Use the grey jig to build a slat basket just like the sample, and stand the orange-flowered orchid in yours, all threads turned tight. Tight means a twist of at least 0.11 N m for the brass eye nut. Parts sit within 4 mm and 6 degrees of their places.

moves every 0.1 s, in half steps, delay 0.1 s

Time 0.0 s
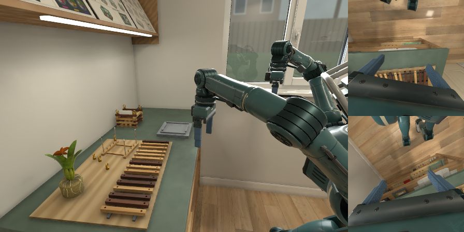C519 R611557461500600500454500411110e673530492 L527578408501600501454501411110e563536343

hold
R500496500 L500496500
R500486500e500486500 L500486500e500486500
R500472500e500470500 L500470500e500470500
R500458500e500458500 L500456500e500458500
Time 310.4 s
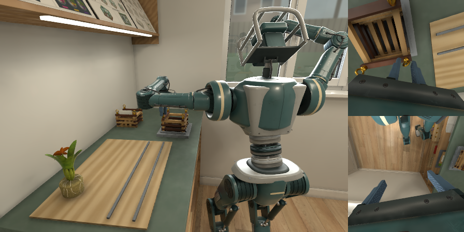C519 R639525535500600500401500488110e700497501 L482602545500600500457500410027e467556472

L500500500502390500500
Re500502500 L500500500500390500500e500494500
L500500500500390500500
L500498500500390500500
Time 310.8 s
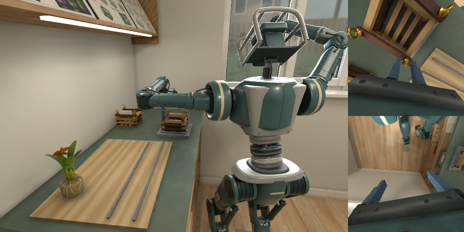C519 R639525535500600500401500488110e700498501 L482603545500600500534500406027e467555472

L500500500500388500500
L500500500500396500479
L500500500500436500500
L500500500500484500500
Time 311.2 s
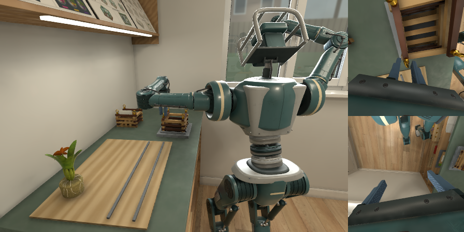C519 R639525535500600500401500488110e700498501 L482602545500600500589500455023e467556472

L500500500500544500500
L500500500500588500500
L500500500500610500500
L500500500500614500500
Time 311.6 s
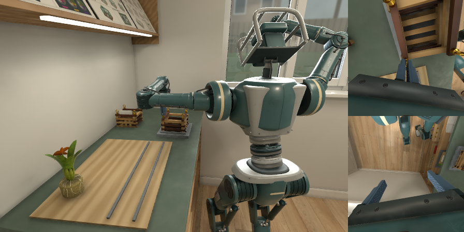C519 R639525535500600500401500488110e700498501 L482602545500600500566500425005e467556472

Re500502500 L500500500500616500500e500494498
L500500502500610500500
L500500502500570500500
L500500502500528500500
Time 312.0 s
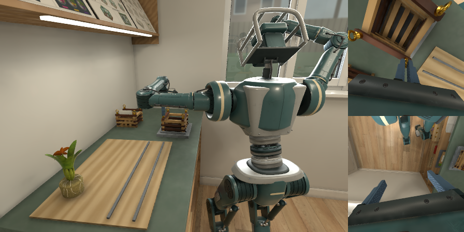C519 R639525535500600500401500488110e700498501 L482602545500600500495500400009e467555472

hold
hold
L500500502500536500504
L500500502500566500500
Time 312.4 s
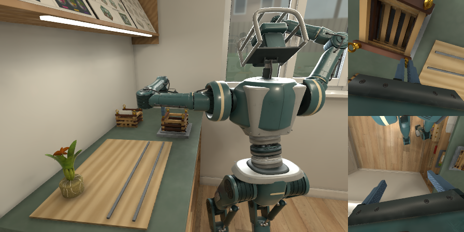C519 R639525535500600500401500488110e700498501 L482602545500600500488500401009e467556472

L500500502500552500504
L500500502500522500500
L500500502500506500490
L500500502500502500494
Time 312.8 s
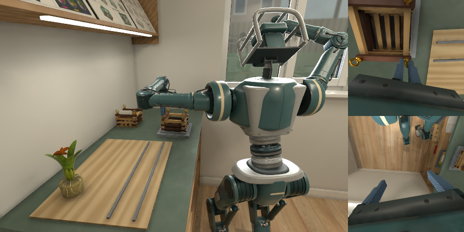C519 R639525535500600500401500488110e700498501 L482602545500600500460500408012e467556472

hold
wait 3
L500500502502502500516
hold
hold
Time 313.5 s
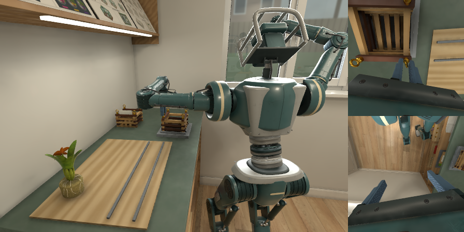C519 R639525535500600500401500488110e700498501 L482602545500600500459500409025e467556472

hold
L500490500
L500470500
L500452500500500500524
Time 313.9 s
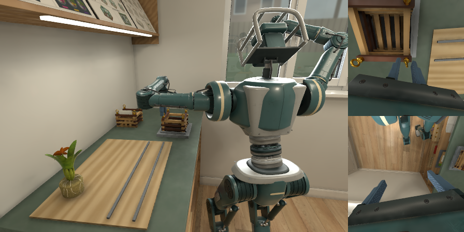C519 R639525535500600500401500488110e700498501 L482601545500600500459501409028e467555472

L502446500
L502458500
L500480500
hold
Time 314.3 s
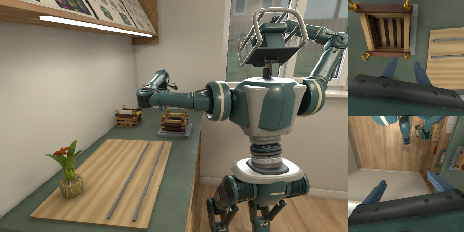C519 R639525535500600500401500488110e700498501 L483591545500600501459501409052e467554473

hold
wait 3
B500500504
B500499517
B499498534
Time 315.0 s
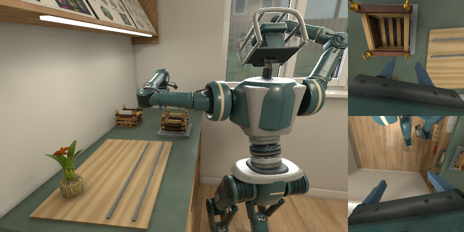C519 R638525535500600500401500487110e699498503 L482591544500600500459500409052e467554471

B498496550
B498496561
B498495567
L500500500 B498495568
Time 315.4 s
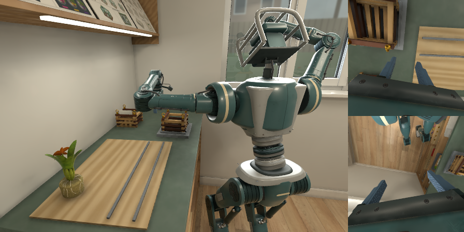C519 R627525539500600500404500473110e691498518 L471591525500600500474500403052e468554448

B498496562
B499497551
B499498536
B499499519
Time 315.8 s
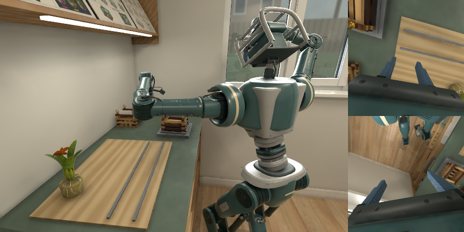C519 R614525542500600500410500457110e682498531 L463591501500600501490501400052e472554427

hold
hold
hold
hold
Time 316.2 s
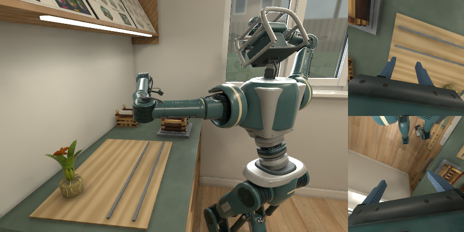C519 R613525542500600500411500455110e681498531 L462591498500600501492501400052e472554425

hold
L494500480504488502500
L488500458510476506500
L478500430516460508500
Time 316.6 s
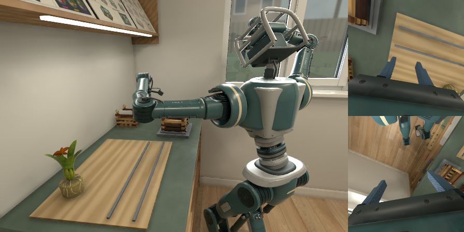C519 R613525542500600500411500455110e681498531 L461591496499600502498502400052e473554420

L471502410522448508500
L467504400526442508500
L467504398528440506500
L467506398530440504500
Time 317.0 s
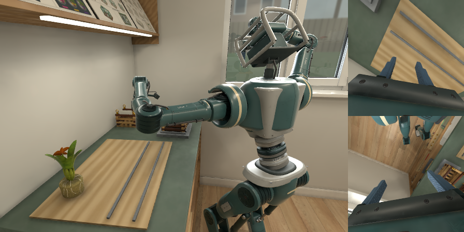C519 R613525542500600500411500455110e681498531 L455592477489598517534519408052e484556395

L467510396532442500500e591520395
L467512396534444498500e595528407
L467514398534444496500e593530425
L467512398536446494500e594532437
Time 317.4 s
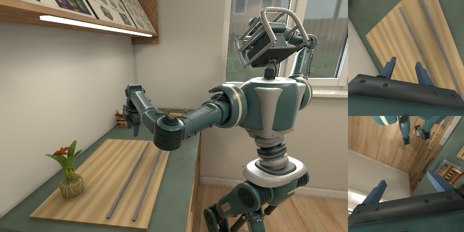C519 R613525542500600500411500455110e681498531 L448594455479592533568538437052e504561375

L467512400538448492500e588536451
L467512398538448490500e584542461
L467510398540450488500e570542476
L467512396542452486500e558542486
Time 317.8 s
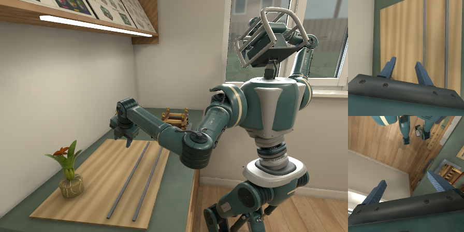C519 R613525542500600500411500455110e681498531 L441596434469583547587545479052e521569367

L467512398542454484500e546542494
L463510400544456482500e528536500
L455510402544458480500e508532506
L443510406544462480500e482530514
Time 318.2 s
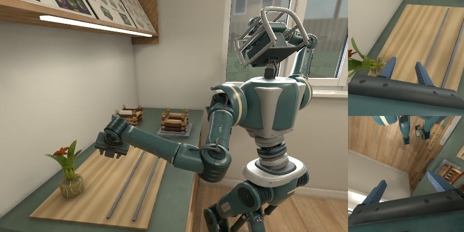C519 R613525542500600500411500455110e681498531 L434598412460570559592533522052e528577367

L433508416542466480500
L420506431538470480500
L414506445532476482500
L424504465522484488500
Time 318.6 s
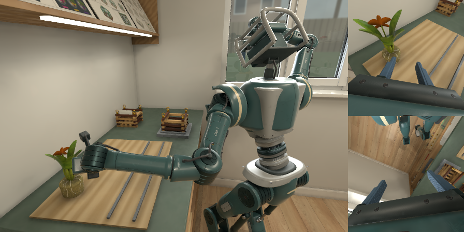C519 R613525542500600500411500455110e681498531 L419600395454557568586508550052e515578372

L442502480512490494500
L466500494504494498500
hold
hold
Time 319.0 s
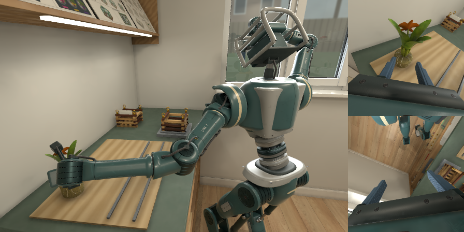C519 R613525542500600500411500455110e681498531 L409600391452553570583500556052e506576376

L500498500500500500500
hold
hold
L492510512500500500497
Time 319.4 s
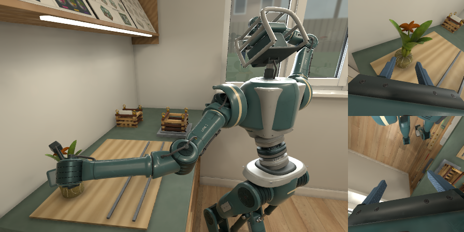C519 R613525542500600500411500455110e681498531 L409600391452553570583500556052e506576376

L482520526500500500497
L468532544500500500496
L462540554
L462540554
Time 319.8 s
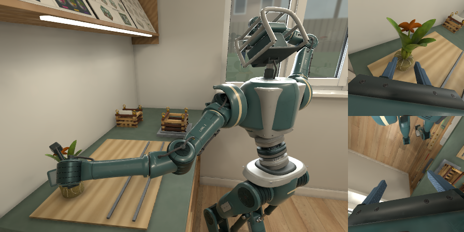C519 R613525542500600500411500455110e681498531 L404605398452553570583500556045e502578380

L468534546498500500500
L474528538
L480522530e480512522
L488514516
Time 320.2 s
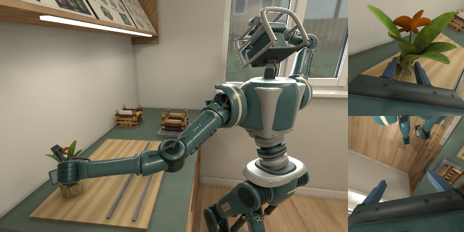C519 R613525542500600500411500455110e681498531 L398612407452553570583500556045e497580386

hold
hold
L502498500500500500497
hold
